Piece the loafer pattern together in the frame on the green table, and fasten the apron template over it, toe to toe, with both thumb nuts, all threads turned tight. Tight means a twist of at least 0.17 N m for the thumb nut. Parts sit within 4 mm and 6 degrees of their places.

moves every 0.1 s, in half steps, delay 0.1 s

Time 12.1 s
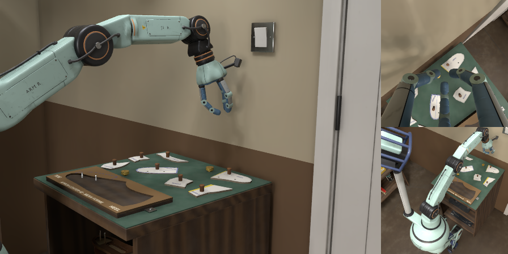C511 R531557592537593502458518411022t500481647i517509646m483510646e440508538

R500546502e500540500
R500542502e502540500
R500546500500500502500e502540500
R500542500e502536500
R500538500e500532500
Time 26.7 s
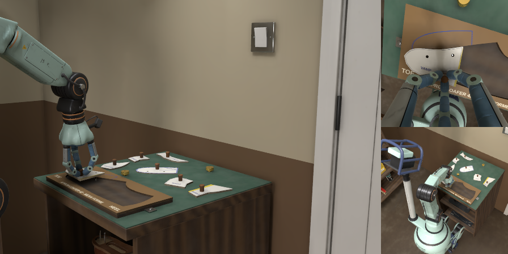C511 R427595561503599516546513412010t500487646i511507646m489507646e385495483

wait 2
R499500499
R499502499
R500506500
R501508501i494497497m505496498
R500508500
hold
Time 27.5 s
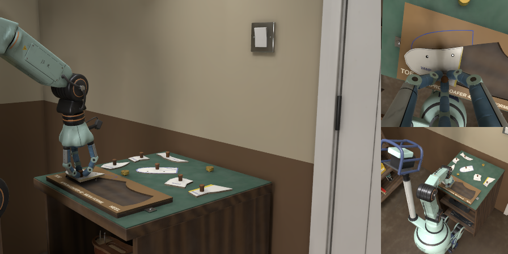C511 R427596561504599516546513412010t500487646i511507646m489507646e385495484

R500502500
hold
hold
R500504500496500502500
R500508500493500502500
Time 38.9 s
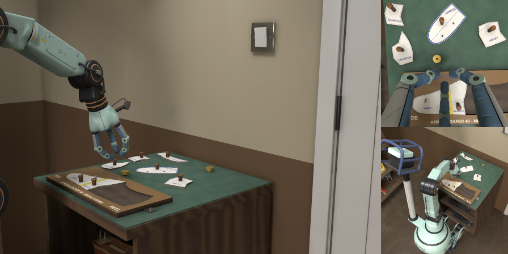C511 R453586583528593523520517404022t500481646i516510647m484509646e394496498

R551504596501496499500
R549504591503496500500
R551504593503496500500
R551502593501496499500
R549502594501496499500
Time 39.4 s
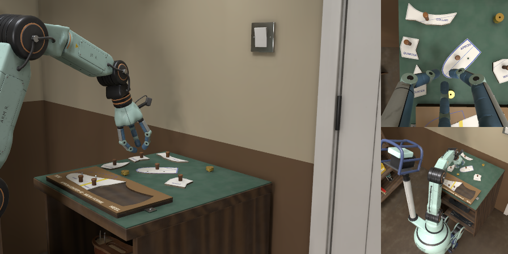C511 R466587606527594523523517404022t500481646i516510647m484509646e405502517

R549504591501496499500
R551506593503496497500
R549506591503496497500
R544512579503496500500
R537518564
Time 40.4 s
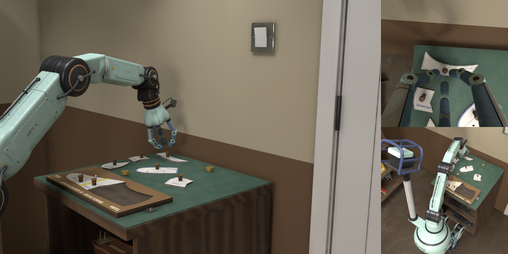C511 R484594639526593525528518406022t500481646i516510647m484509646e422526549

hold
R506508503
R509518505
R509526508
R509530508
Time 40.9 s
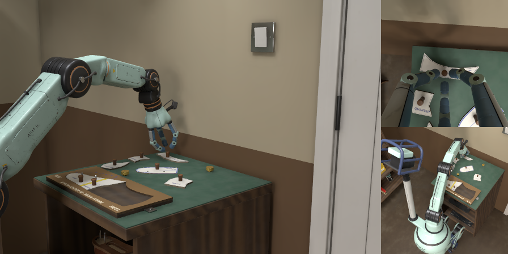C511 R485597640526593525528518406022t500481646i516510647m484509646e423528550

R506526505
R501520501
hold
hold
hold
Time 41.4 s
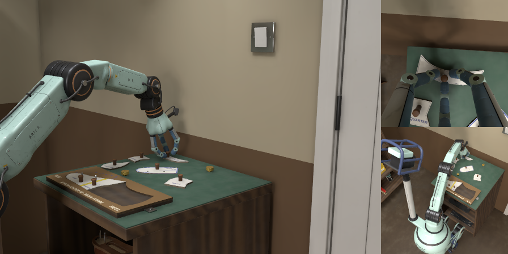C511 R486601640526593525528518406022t500481646i516510647m484509646e424530551

Rt500504500i495497499m504497500
hold
Rt500504501i495497500m504497500
Rt500504500i496497500m504498500
Rt500505500i500499500m501500500
Rt500502499i497498498m503498498
Rt500505498i493496496m508496496
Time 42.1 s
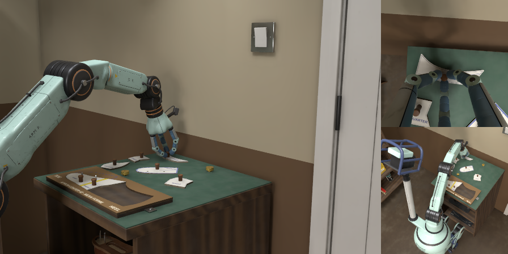C511 R486601640526593525528518406012t500486647i512507647m488507647e424529551

Rt500505497i492495496m508495496
R500492497
R498476493i493496496
R495456479
R490440461500498500500
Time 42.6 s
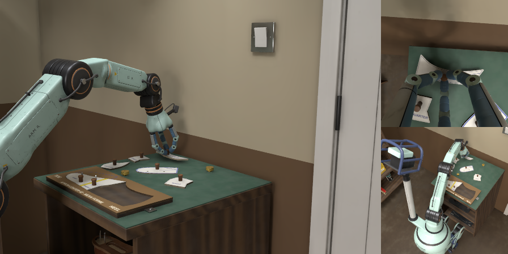C511 R486598639526593525528518406010t500486647i511506646m489506647e424528550

R483442438
R480462419500498500500
R478480406500498500500
R476492402499498501500
R475498401499498501500
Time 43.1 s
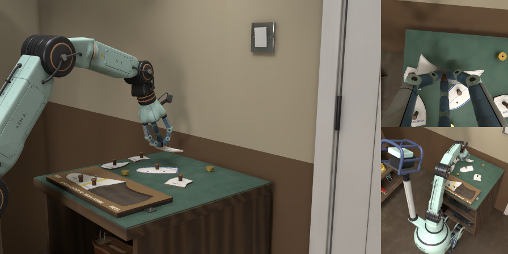C511 R480587616526593527530518406010t500486647i511506646m489506647e415510530

R475500401499498501500
R475498403499498501500
R475498403497498500500
R476498402497498500500
R476498402499498501500
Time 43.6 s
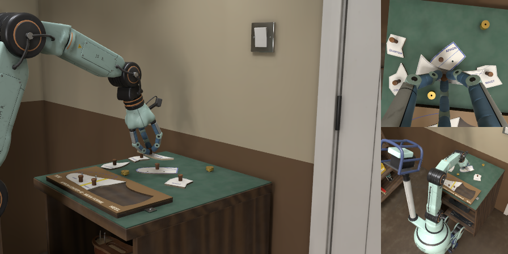C511 R473586589526593527532518407010t500486647i511506646m489506647e402499510

R475498403499496501500
R475498403
R476498402
R478500403497498500500
R476500405
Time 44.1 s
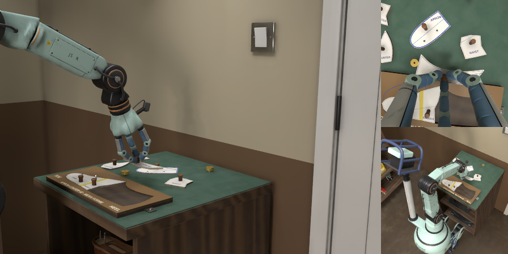C511 R467586565525593528534519408010t500486647i511506646m489506647e389495498

R476502405499498501500
R480514416499498501500
R486532441
R493540466497498500500
R498534487
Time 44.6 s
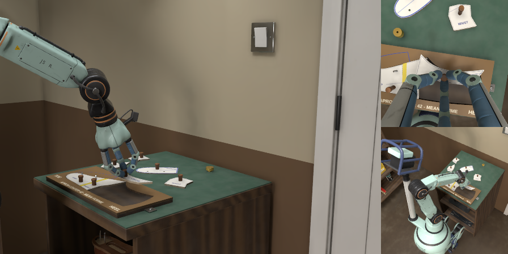C511 R461591544524593528535518408010t500486647i511506646m489506647e374495493

R500522497
R500510500i493497497
R500502500
hold
hold
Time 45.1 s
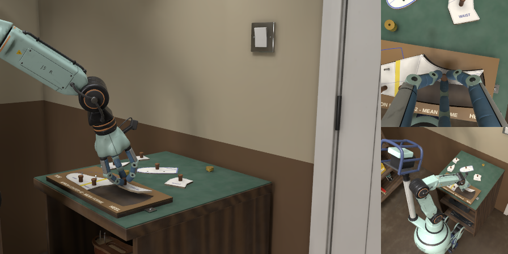C511 R461594543524593527536518408010t500486646i511507647m489506647e375495494

R500508497501500499500
R501514496501502496500
R501514496
R501510499501500499500
R501508501
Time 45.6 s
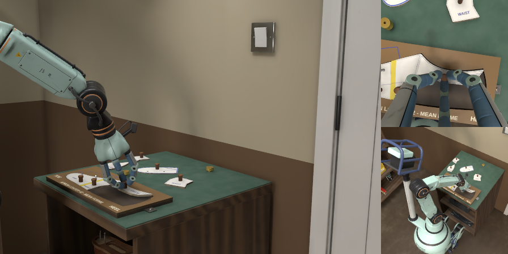C511 R461597542526592528536517408010t500486646i511507647m489506647e375495494

R502508504
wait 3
Rt500504498i495497497m505497497
Rt500501499i498499499m502499499
Rt500499500i501501500m499501500
Rt500497500i503502500m497501500
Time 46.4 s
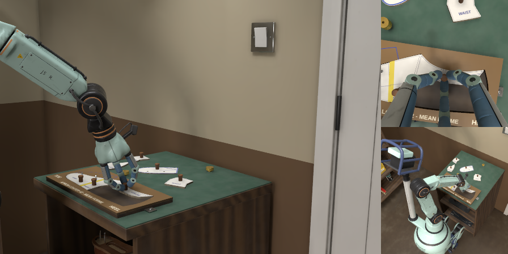C511 R462598543526592528536518408011t500486646i511507647m488507647e376495495

Rt500495500i504502500m496502500
Rt500496500
Rt500498500i503502500
Ri502501500m499501500
hold
hold
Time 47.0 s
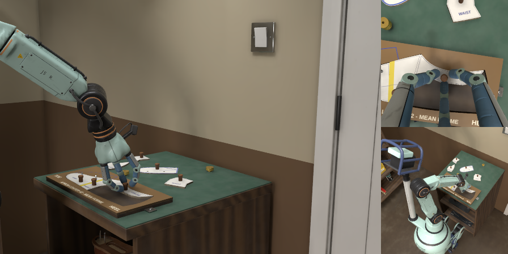C511 R462598543526592528536518408021t500481646i516510647m484509647e376495495

R500482500
R497462503
R491446522
R486442544499498501500
R479462570
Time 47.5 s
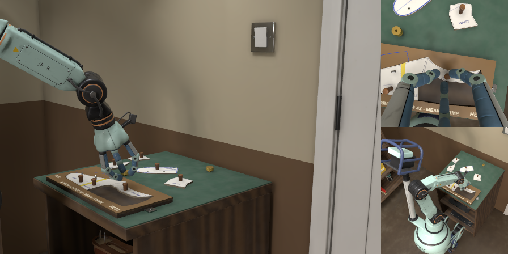C511 R460588548526592528536518409022t500481646i516510647m484509647e373495491

R474486590497498503500
R472498599
R470504600
R467506600501498501500
R467506600500498503500
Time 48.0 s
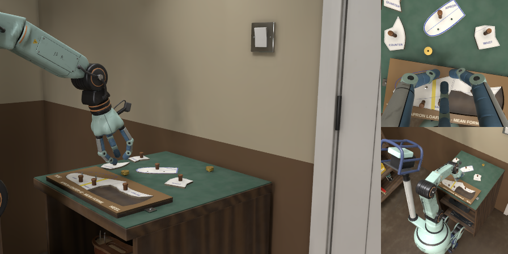C511 R453586571525593527537516409022t500481646i516510647m484509647e385495490

R469506599
R469506599502498504500
R470506597
R473508595
R477514584501498501500
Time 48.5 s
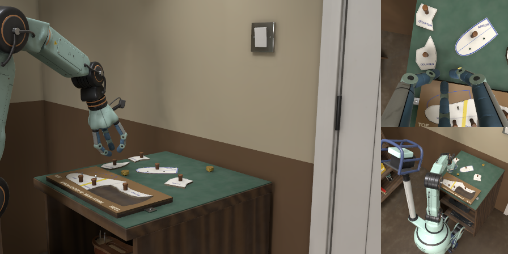C511 R444588598522594526538516409022t500481646i516510647m484509647e398497504

R484520570500498503500
R493524543
R501522520
R502514507
hold
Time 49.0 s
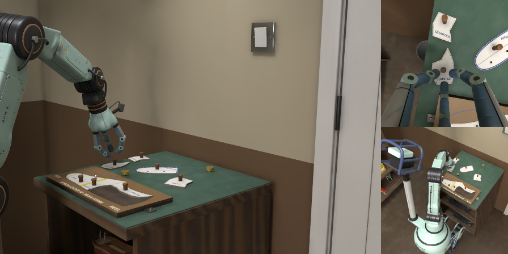C511 R442593612521594526538516409022t500481646i516510647m484509647e403501518

hold
hold
R506514508
R509530517
R506536514500498500500
R503530506
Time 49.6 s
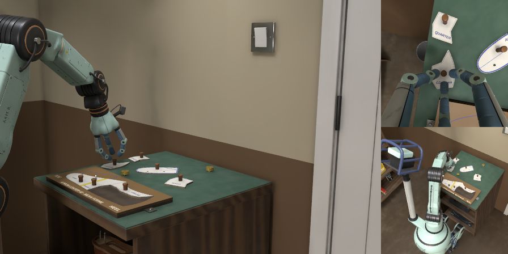C511 R443597613521594526539517409022t500481646i516510647m484509647e404503521

R500518500
hold
hold
Rt500505500i496497500m505498500
hold
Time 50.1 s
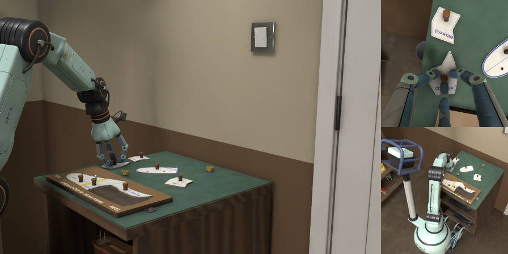C511 R443601614521594527539517410022t500481646i516510647m484509647e405503523

Rt500505500i496497500m505497500
Rt500505500i495497500m505497500
Rt500501500i495497500m501499500
Rt500502499i497498498m503498498
Rt500505497i493496495m508495495
Rt500504497i496498496m506496496
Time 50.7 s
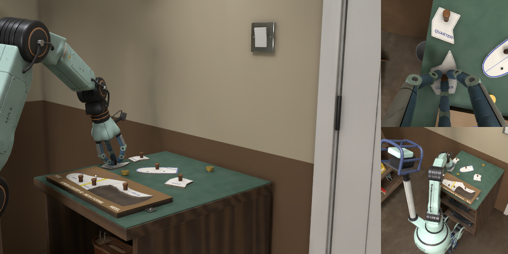C511 R443601614521594527539517410011t500486647i511506647m488507647e405503523

R500498500t500504498
R501482496i496498498
R504464487m505497498
R509446467500504500500
R515438446499506499500
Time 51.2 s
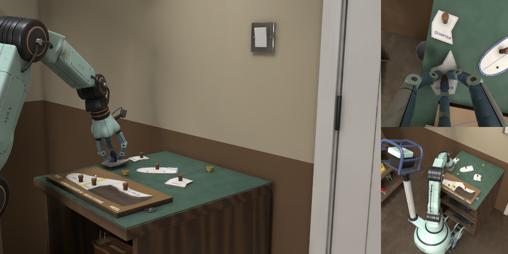C511 R443597613521594527539517410011t500487646i512507646m489507646e404502520

R521452421499506499500
R526478407500506500500t500504498i495497498m506496497
R530492400500506500500t500505498i494496497m507496496
R528496398497508500500
R527498397497508500500
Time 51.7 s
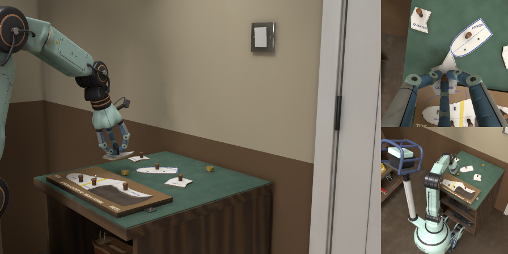C511 R449587591523594526534517408011t500487646i511506646m489507647e397497503

R527500400497506500500
R527498400499506499500
R527498400499506499500
R528498401497508500500
R530500400497508500500
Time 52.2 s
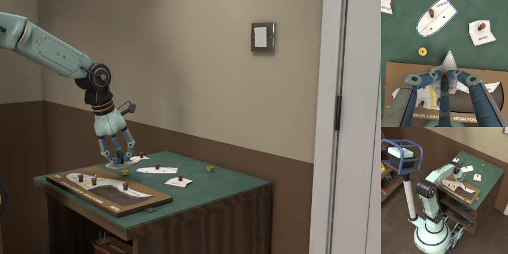C511 R457586561525594524528517406010t500487646i512506646m489507646e381495490

R528500398499506499500
R528498398499506499500
R530500400497508500500
R530506403497508500500
R522522423497506500500
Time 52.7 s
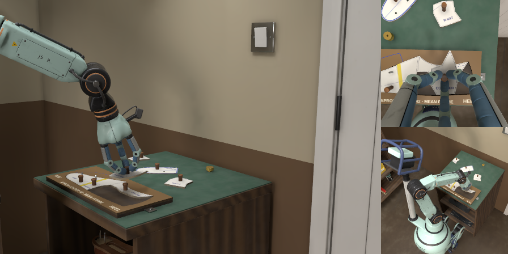C511 R464586536526594523522517404010t500487646i512506646m489507646e370496495

R516538447
R510540471497502500500
R504532490
R501518499
R500506500t500506497i493497497m506495497
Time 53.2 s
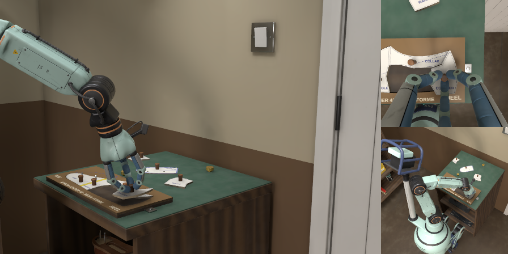C511 R468594523527594521519516403010t500487646i512506646m489507646e373496502

hold
hold
R501504501497500506500
R503508500495498512500
R503510500
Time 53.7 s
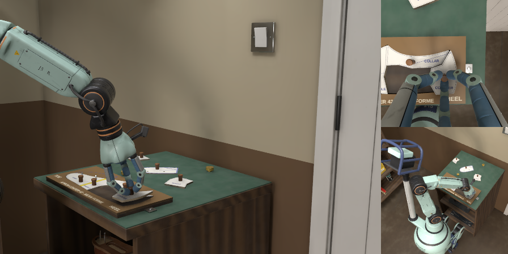C511 R468595523524595520519515403010t500487646i511507646m488507647e377496502

R500512500
R500510500
R501506501501500499500
R501506501505500494500
R499506499507500493500
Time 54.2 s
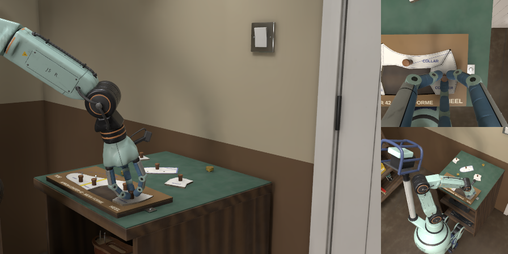C511 R468598523522596519520515403010t500487646i511507646m488507647e378496502

R499504499504500496500
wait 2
Rt500504498i496497497m505497497
Rt500501499i499499499m502499499
R500498500t500499500i501501500m499501500
Rt500497500i503502500m497502500
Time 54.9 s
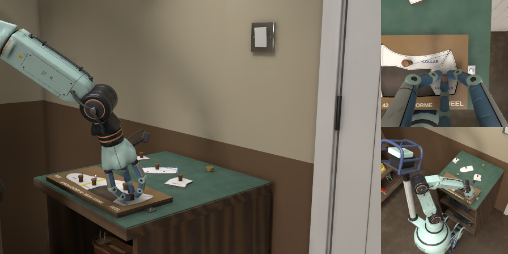C511 R468598523525594522520517404012t500486646i512507646m488507647e377496502

Rt500496500i504502500m496502500
Ri503502500
Rm497501500
Rt500499500i501501500
hold
Ri501500500
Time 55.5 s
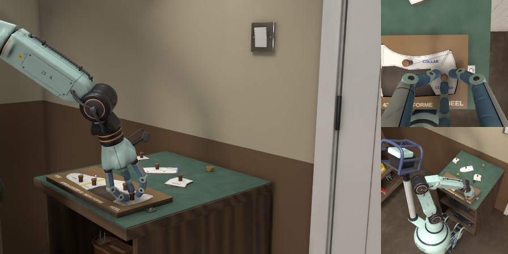C511 R468598523525594522520517404022t500482646i516509646m483509647e377496502

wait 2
R500486500
R501468501
R508448512
R518442530500498500500
R532458554
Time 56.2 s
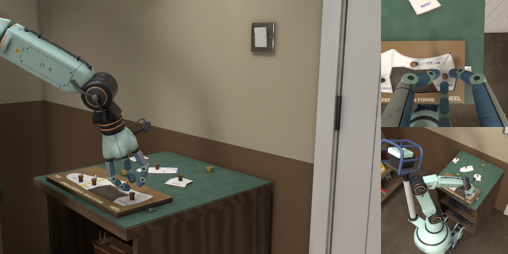C511 R470588526526594522521517404022t500482646i516509646m483509647e374496501

R545482572500496500500
R551498580
R553504584501496499500
R550506584501496499500
R552506583
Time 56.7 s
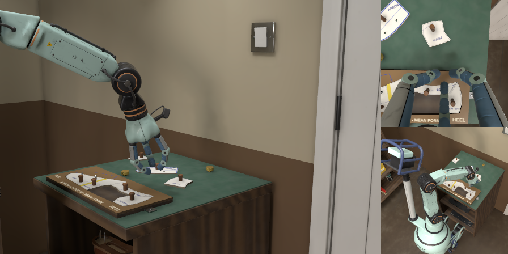C511 R483587547525594522524516404022t500482646i516509646m483509647e392496503

R550508581501496499500
R547510576
R541516565501498499500
R533520550501498499500
R521522530
